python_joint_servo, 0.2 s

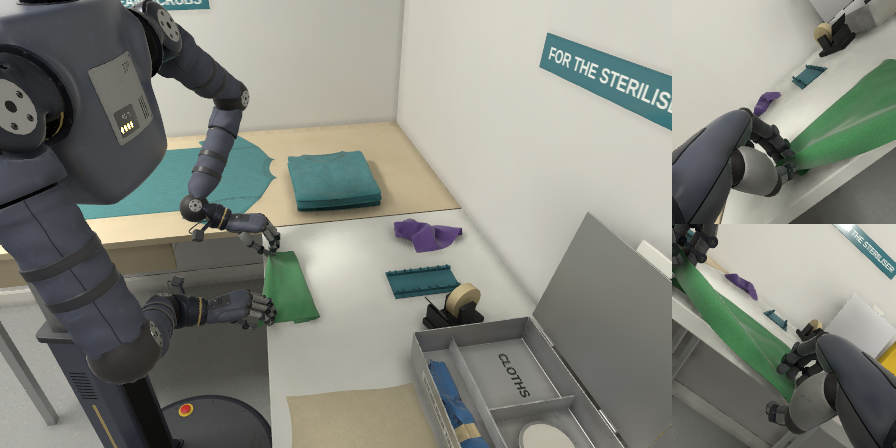R joints 20 10 -118 77 -60 -80 119, 263 62 849, 53 20 -82, 77 30 57, 36, tips 15 22 124, 21 72 125, 4 74 126, -12 69 122, -28 72 109. L joints 22 53 -118 106 -56 -87 135, 250 266 891, 42 4 -91, -90 -8 -42, 1, tips 16 -41 123, 21 -56 124, 4 -57 125, -13 -52 122, -28 -54 109. Torso joints 937. Base. Camera 496 -663 1611, -6 83 -56, 100 6 -1
right.servo_j([0.342, 0.177, -2.057, 1.340, -1.040, -1.395, 2.073])
right.gripper.move(0.036)
right.move_thumb(0.015, 0.022, 0.124)
right.move_index(0.021, 0.072, 0.125)
right.move_middle(0.004, 0.074, 0.126)
right.move_ring(-0.012, 0.069, 0.122)
right.move_little(-0.028, 0.072, 0.109)
left.servo_j([0.382, 0.932, -2.060, 1.858, -0.984, -1.527, 2.349])
left.gripper.move(0.001)
left.move_thumb(0.016, -0.041, 0.123)
left.move_index(0.021, -0.056, 0.124)
left.move_middle(0.004, -0.057, 0.125)
left.move_ring(-0.013, -0.052, 0.122)
left.move_little(-0.028, -0.054, 0.109)
torso.move(0.937)
base.move(0.000, 0.000, 0.000)

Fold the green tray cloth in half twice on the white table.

right.servo_j([0.344, 0.177, -2.056, 1.334, -1.046, -1.394, 2.082])
right.gripper.move(0.028)
right.move_thumb(0.015, 0.025, 0.124)
right.move_index(0.021, 0.067, 0.125)
right.move_middle(0.004, 0.068, 0.125)
right.move_ring(-0.012, 0.065, 0.122)
right.move_little(-0.028, 0.068, 0.109)
left.gripper.move(0.000)
left.move_thumb(0.016, -0.043, 0.122)
left.move_index(0.021, -0.053, 0.124)
